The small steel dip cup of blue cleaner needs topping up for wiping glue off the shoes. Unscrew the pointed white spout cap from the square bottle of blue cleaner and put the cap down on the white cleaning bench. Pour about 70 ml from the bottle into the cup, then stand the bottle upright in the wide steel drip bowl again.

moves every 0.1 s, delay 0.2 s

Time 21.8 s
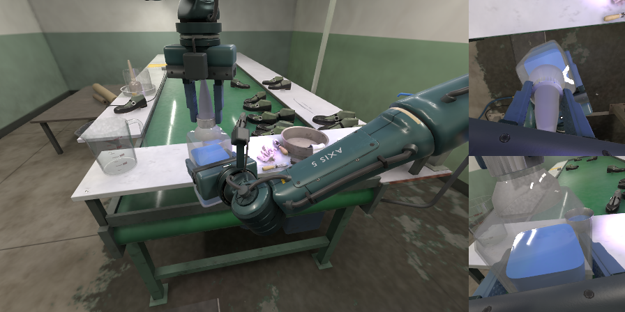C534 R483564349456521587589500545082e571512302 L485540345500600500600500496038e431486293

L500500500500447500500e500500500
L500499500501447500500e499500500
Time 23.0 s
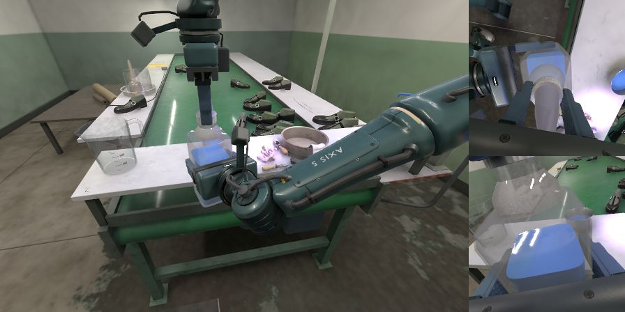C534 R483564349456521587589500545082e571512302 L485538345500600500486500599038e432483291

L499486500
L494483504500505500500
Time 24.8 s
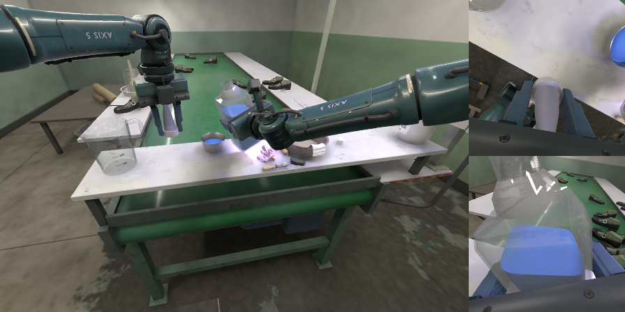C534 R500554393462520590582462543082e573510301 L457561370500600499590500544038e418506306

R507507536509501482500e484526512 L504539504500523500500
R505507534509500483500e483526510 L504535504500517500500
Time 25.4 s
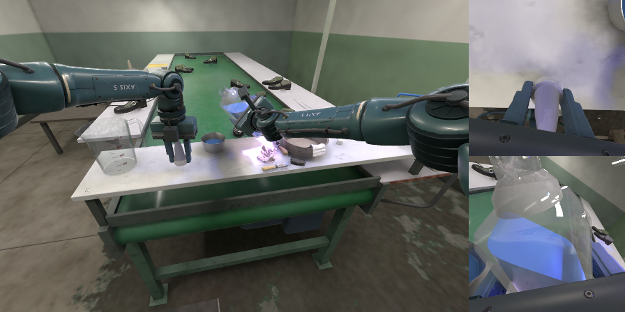C534 R504559416468515594563429533082e564526308 L459585373500600499600500499038e419518311

hold
hold
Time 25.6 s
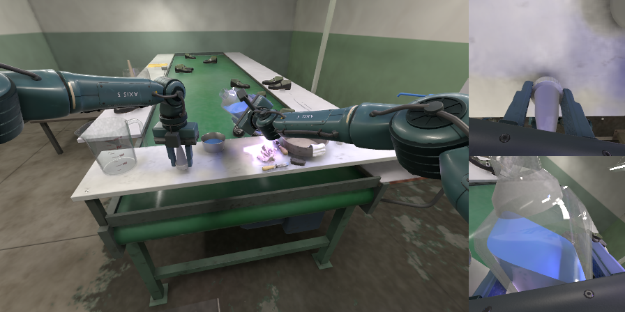C534 R505560419469514594558424530082e562529308 L459589374500600500600500496038e419520312

hold
hold
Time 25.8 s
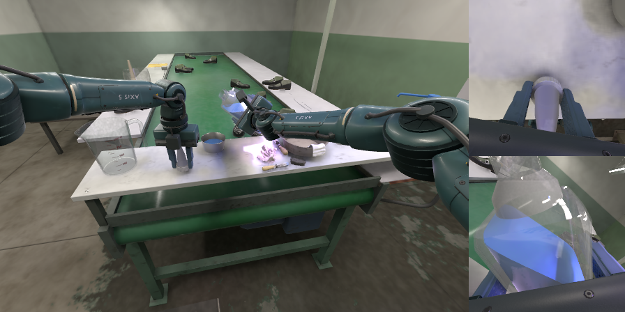C534 R505560420469514594557423530082e561529308 L459590374500600500600500496038e419520312

R500498500
hold
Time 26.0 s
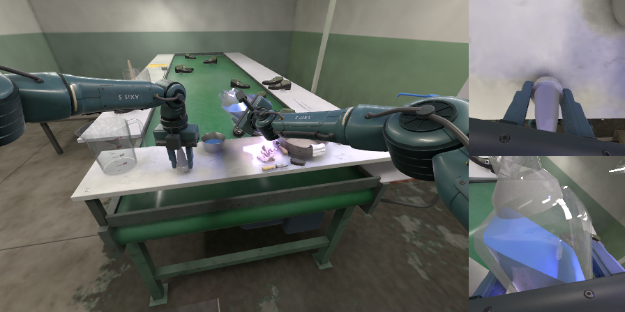C534 R504560420469514594557423530082e561529308 L459590374500600500600500496038e419520312

L500498500
hold
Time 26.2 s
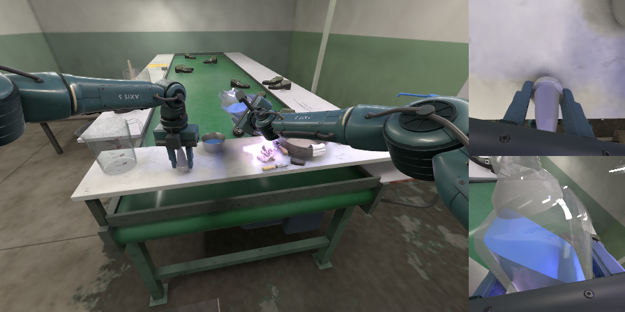C534 R504560420469514594557423530082e561529308 L459590374500600500600500496038e419520312

hold
hold
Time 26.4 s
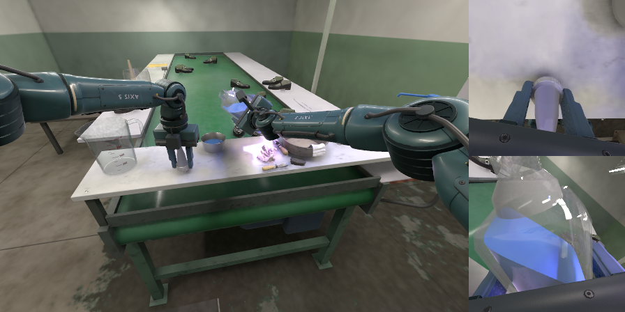C534 R504560420469514594557423530082e561530308 L459590374500600500600500497038e419520312

L500500499
L500502499
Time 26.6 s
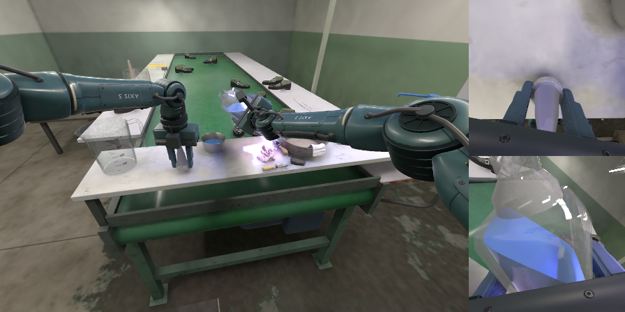C534 R504560420469514594557423530082e561530309 L459589374500600500600500497038e419520312

L499503499
L499504499
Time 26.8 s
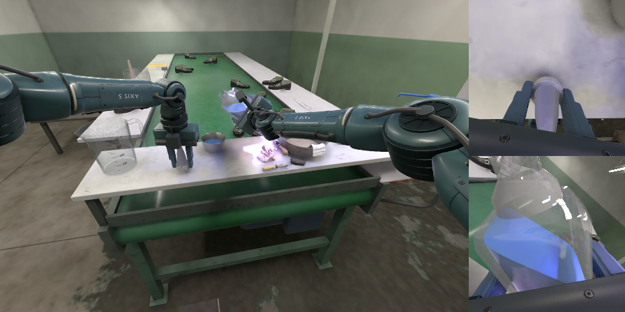C534 R504560420469514594557423530082e561530308 L459589374500600500600500497038e419520312

L500504500
L500505500
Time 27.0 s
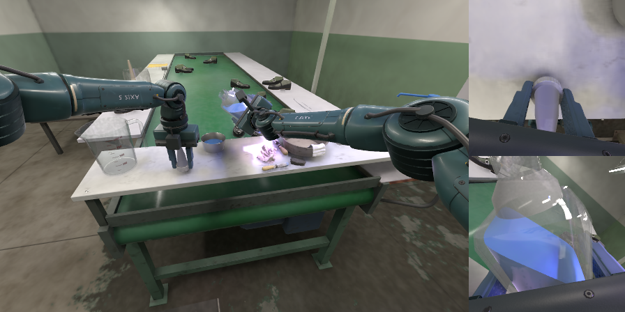C534 R504560420469514594557423530082e561530308 L459590373500600500600500496038e419520312

L500504500
L500504499
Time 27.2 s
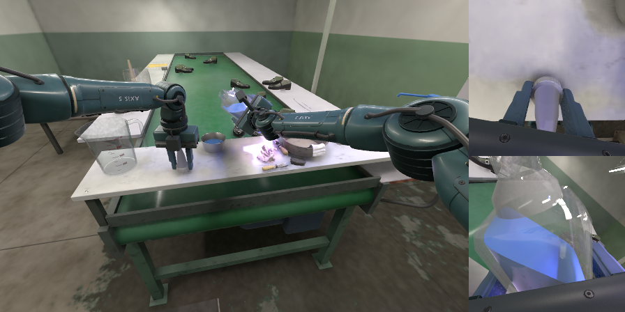C534 R504560420469514594557423530082e561530309 L459591373500600500600500497038e419521312

L500505499
L500500500
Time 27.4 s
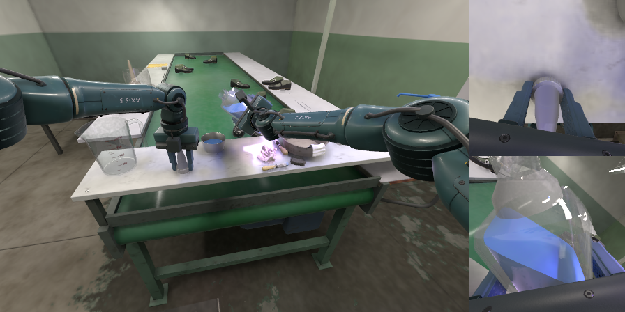C534 R504560420469514594557423530082e561530308 L459592374500600500600500496038e419521312

hold
hold
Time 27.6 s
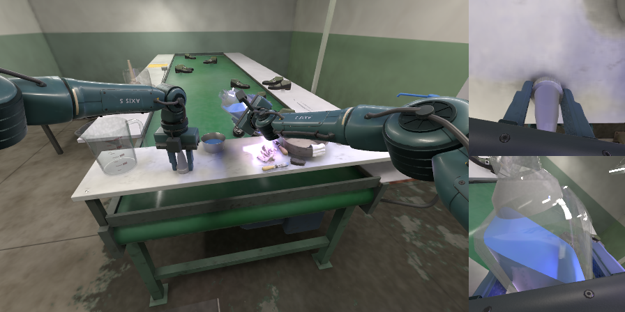C534 R504560420469514594557423530082e561530309 L459592374500600500600500497038e419521312

R500498499 L500499499
hold
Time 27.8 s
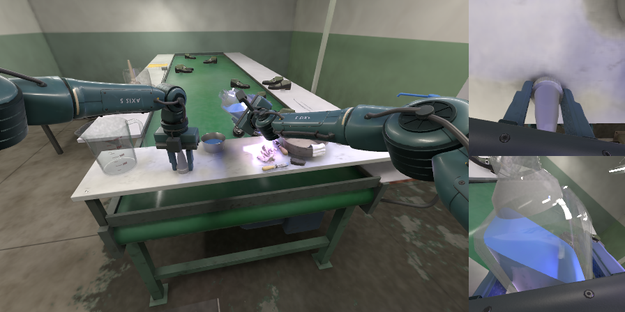C534 R504560420469514594557423530082e561530308 L459592374500600500600500497038e419521312

hold
L500499500500500500516
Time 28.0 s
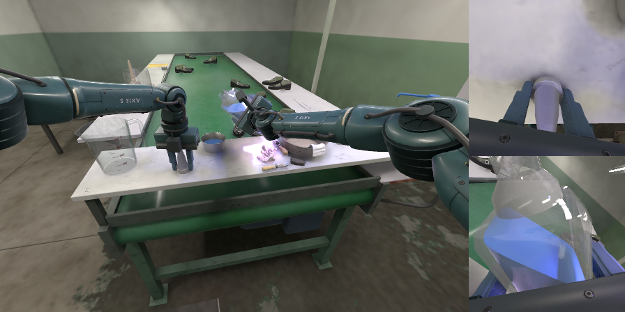C534 R504560420469514594557423530082e561530309 L459592374500600500600500497038e419521312

hold
L501500499
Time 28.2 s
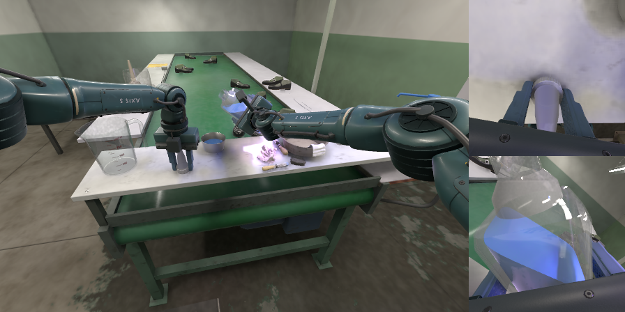C534 R504560420469514594557423530082e561530308 L459592374500600500600500497038e419521312

hold
L500498499
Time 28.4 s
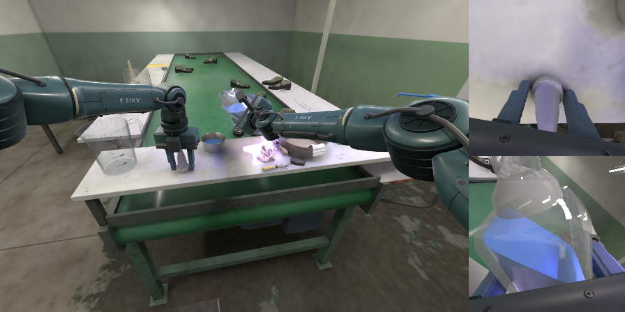C534 R504560420469514594557423530082e561530308 L459592374500600500600500497050e419521312

L499492500
L500484500500500500526
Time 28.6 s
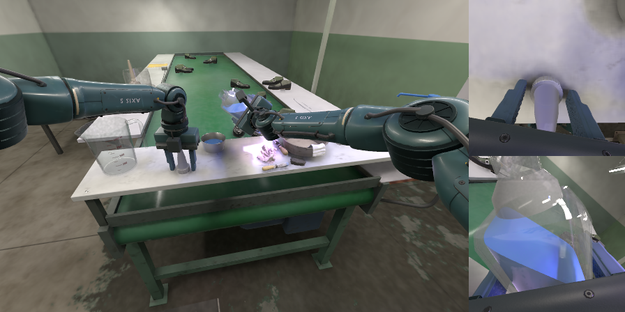C534 R504560420469514594557423530082e561530308 L459592374500600500600500496054e419521312

L500475500
L500468499
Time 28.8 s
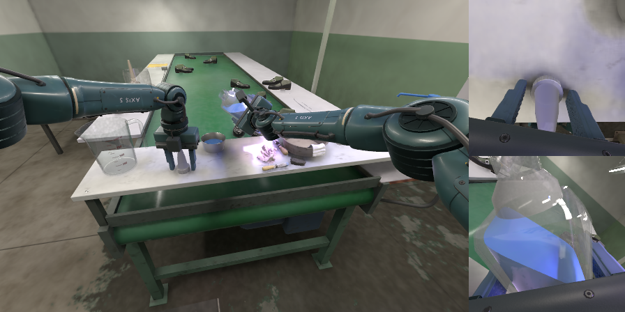C534 R504560420469514594557423530082e561530308 L459591373500600500600500496054e419521312

L500461499
L499456498
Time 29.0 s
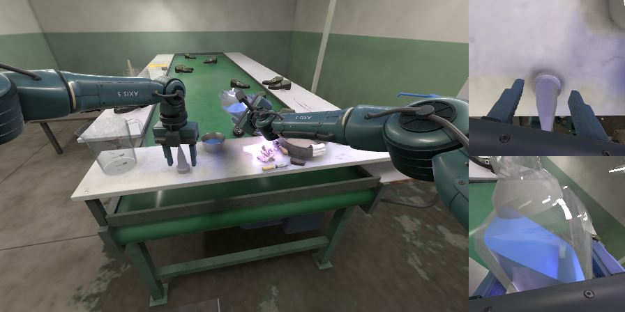C534 R504560420469514594557423530082e561530308 L459586374500600500600500497064e419519311

L498455494
L495460488
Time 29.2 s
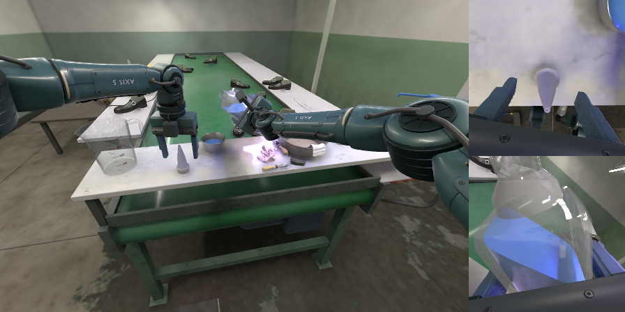C534 R504560420469514594557423530082e561530308 L459579374500600500600500496080e419516310

L492471481
L491482478
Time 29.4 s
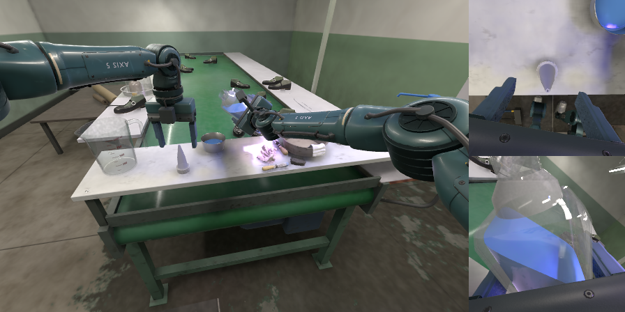C534 R504560420469514594557423530082e561530308 L459572373500600500600500496080e419512309

L492490481
L494494486
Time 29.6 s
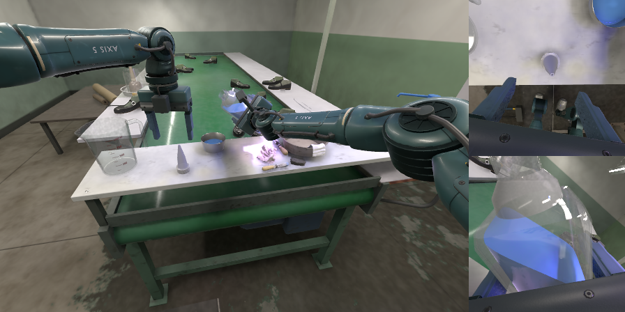C534 R504560420469514594557423530082e561530309 L457563369500600500600500496080e416509306

L497497492
hold
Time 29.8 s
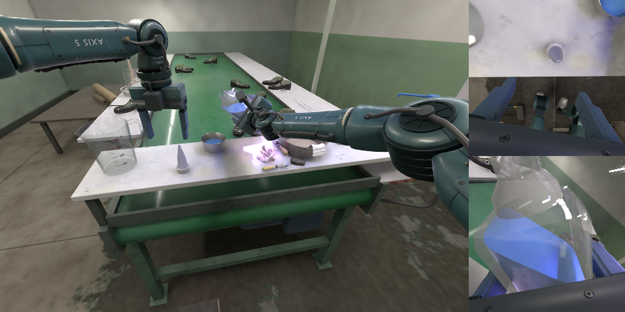C534 R504560420469514594557423530082e561530309 L455560365500600500600500496080e412507304

hold
hold
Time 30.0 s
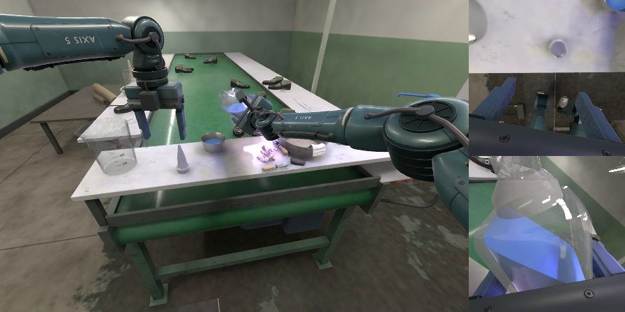C534 R504560420469514594557423530082e561530309 L455560363500600500600500496080e411506302

R500499499502500497500
R500500500503500495500
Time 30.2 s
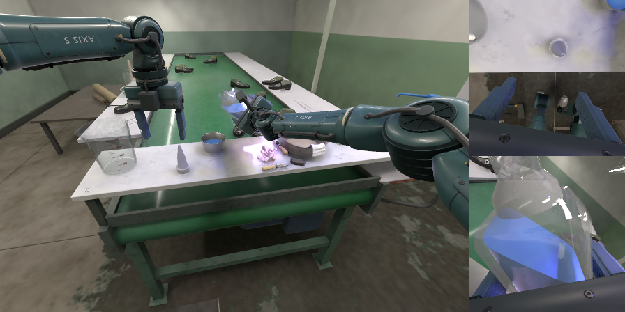C534 R504560420469514594557423530082e561530308 L455560363500600500600500496080e411506302

R500503500504500492500e501507501
R501504500505500490500
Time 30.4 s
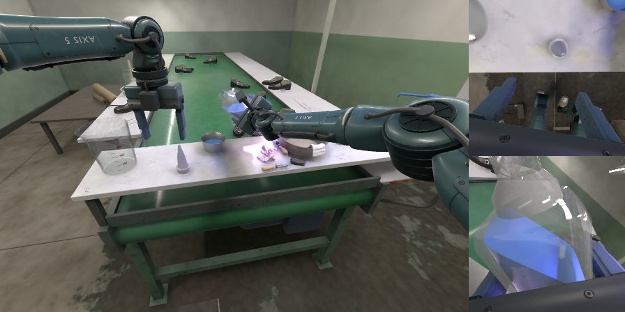C534 R504560420470514594556423529082e561530309 L455560363500600500600500496080e411506302

R502506499507500487500e502509501
R501506499508500485500e500511502
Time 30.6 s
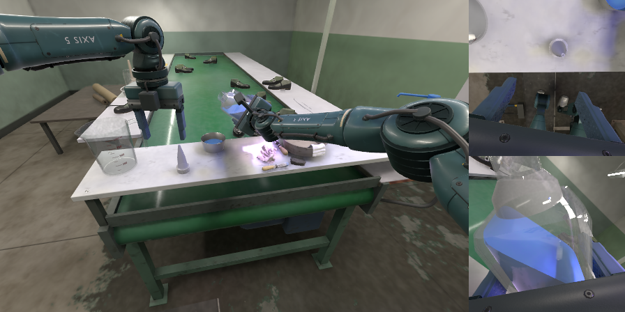C534 R504561420470513595552419528082e561531309 L455560363500600500600500496080e411506303

R500508499508500484500 Le502497499
R500507500509499484500
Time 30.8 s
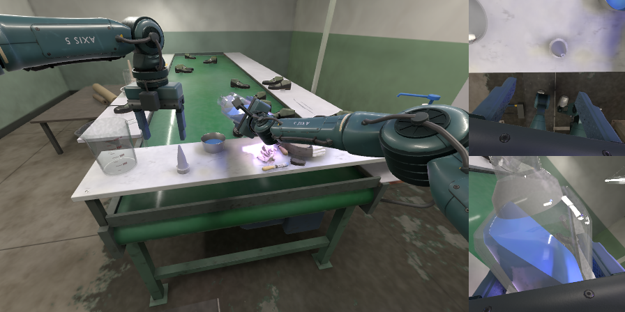C534 R505563420471511595545414524082e561533309 L455560363500600500600500496080e411506302

R500507500509499484500e499511500
R501507499507500486500e500510501
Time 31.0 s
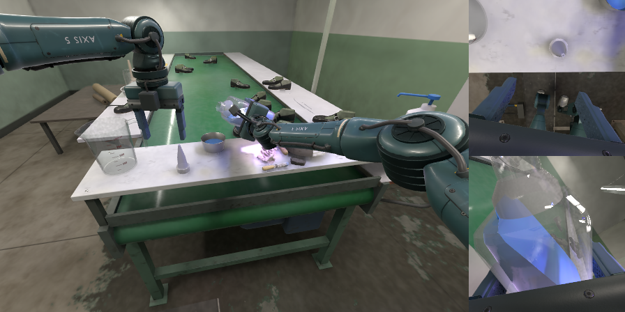C534 R505565420473509596535408519082e561535309 L455560363500600499600500496080e411506302

R501504500506501489500e500508500 Le500498500
R500502499505500491500e499505500
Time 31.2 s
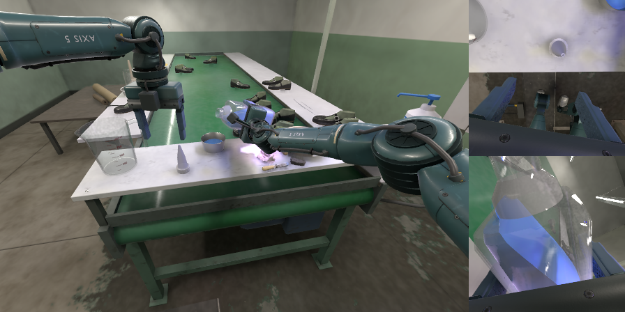C534 R505566420472506596524404513082e560537309 L455560363500600500600500496080e411505302

hold
R500499500501500498500
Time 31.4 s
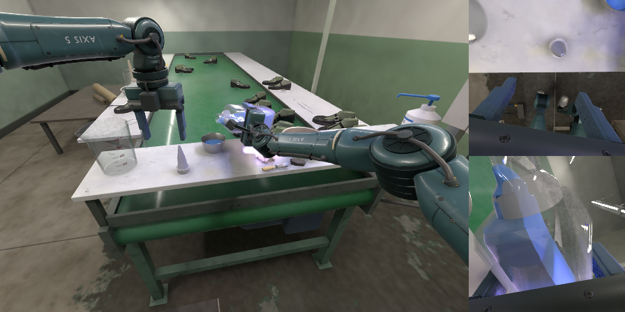C534 R505568420474504596516402509082e560539309 L455560363500600500600500497080e411506302

hold
hold
